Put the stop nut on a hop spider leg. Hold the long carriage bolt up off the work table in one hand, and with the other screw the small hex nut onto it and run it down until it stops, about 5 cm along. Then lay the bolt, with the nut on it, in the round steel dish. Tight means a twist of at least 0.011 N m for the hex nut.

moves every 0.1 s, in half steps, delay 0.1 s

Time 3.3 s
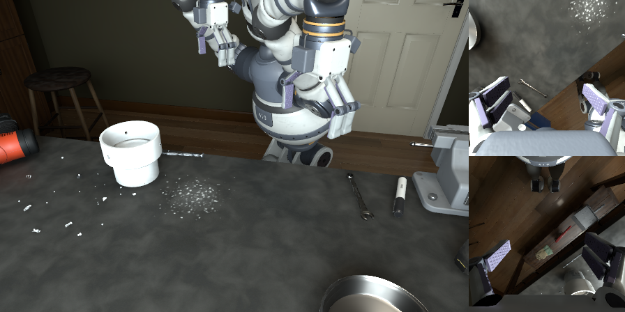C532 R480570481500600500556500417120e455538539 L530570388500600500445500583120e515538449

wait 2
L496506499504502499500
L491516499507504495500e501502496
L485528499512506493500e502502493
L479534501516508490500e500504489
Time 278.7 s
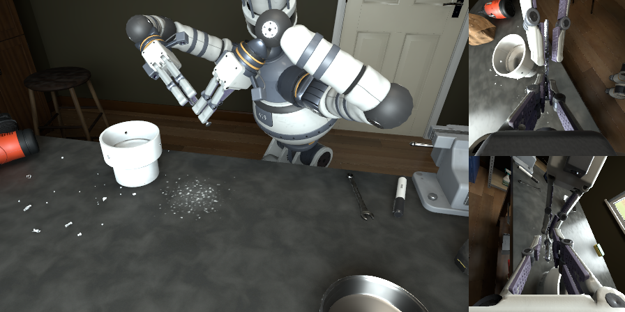C532 R468577433557550435477433429020e435563537 L478582422439579507555536575005e570570403

R499500498428436584500
R500500500428436584500e491534488
R500500500428436584500
R499500498428438584500
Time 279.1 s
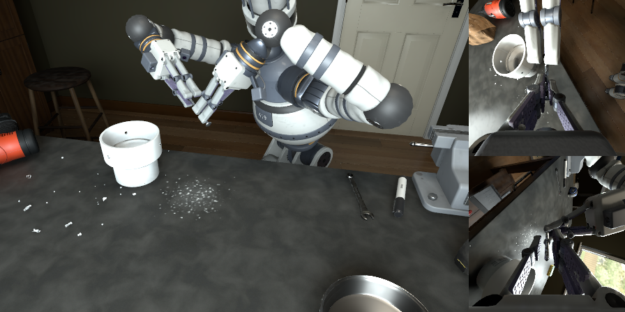C532 R468577433557550435554418484020e433571534 L478582422439579507555536575005e570570403

R499500498426436584500
R502500499426436584500
R500500500428436584500e498530488
R500498500430438583500
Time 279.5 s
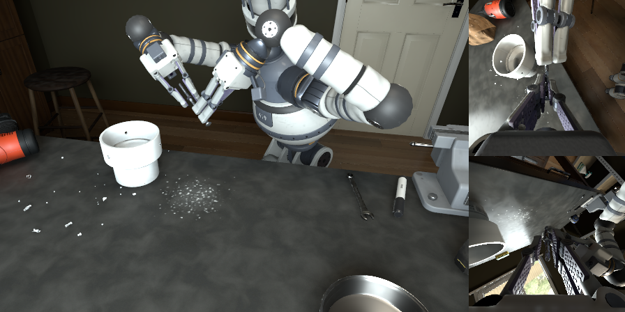C532 R468577432557550434582460541020e432574533 L478582422439579507555536575005e570570403

R499500498428436584500
R502498499428436584500e503522484
R502500499428438584500
R500500500428438582500
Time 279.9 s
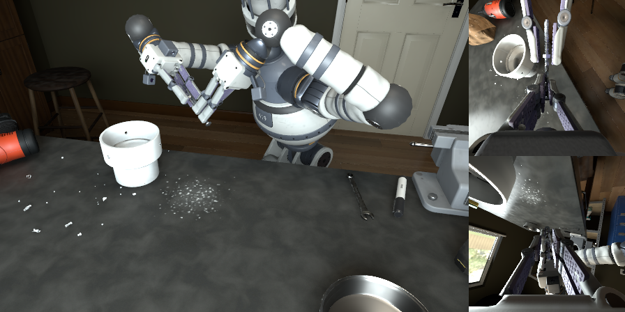C532 R468577432557550435556535575020e432579530 L478582422439579507555536575005e570570403

R500504500428436584500
R502498499428436584500e503518486
R502498499428436584500
R500500500428438584480
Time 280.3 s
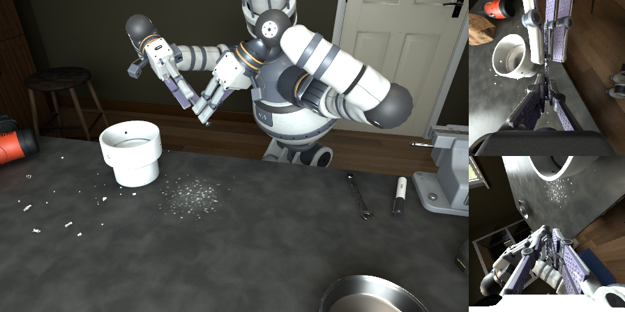C532 R468577432557550435479586547020e433584527 L478582422439579507556536575005e570570403

R500500500428438582500e503518490
R501500502436444575500
R502500499483484519500
R500500500536530459500e499494504
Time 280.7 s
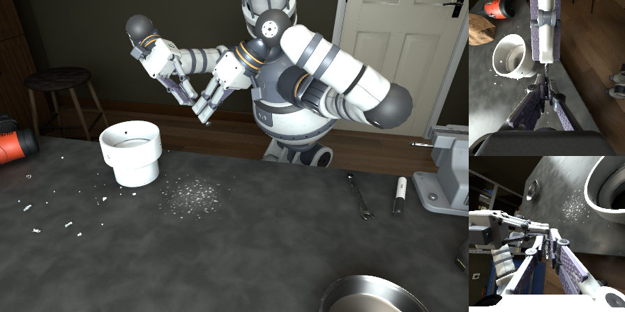C532 R468577433557550434434575500010e433586526 L478582422439579507555536575005e570570403

R500500500566558425500
R499500498572564416500e497488510
R499500498572564416500
R500500500574564416500
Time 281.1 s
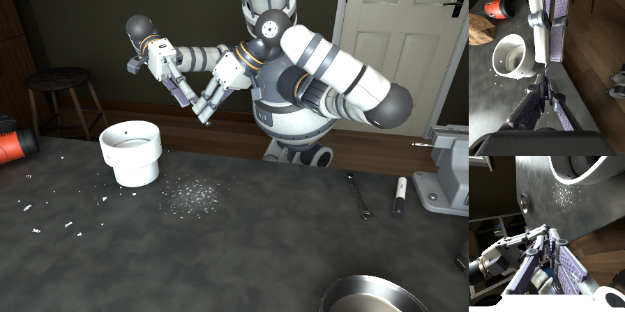C532 R468577432557550434486585552008e433584527 L478582422439579507555536575005e570570403

R498500501574564416500e498484507
R498500501574564416500
R500502500574564416500
R500500500572564416500
